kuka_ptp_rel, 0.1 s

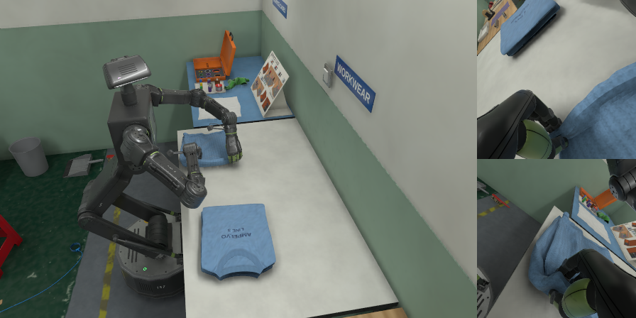R joints 58 42 -88 135 53 -49 8, 256 6 24, 1 12 -99, 7 99 12, 7, tips 15 43 121, 20 66 125, 4 64 125, -13 61 121, -28 61 109. L joints 70 23 -80 90 83 -65 -29, 460 -5 25, 5 14 -99, 1 99 14, 3, tips 15 -32 124, 21 -50 126, 4 -50 127, -12 -47 122, -28 -49 109. Torso joints 355. Base. Camera 289 -1471 1173, 11 78 -61, 99 -16 -2

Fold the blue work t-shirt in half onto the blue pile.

R: PTP_REL {A1 0.13, A2 0.00, A3 0.09, A4 0.11, A5 0.14, A6 -0.11, A7 0.07}
R: GRIP(0.0)
L: PTP_REL {A1 0.07, A2 0.01, A3 0.04, A4 0.07, A5 0.03, A6 -0.07, A7 0.07}
L: GRIP(0.0)
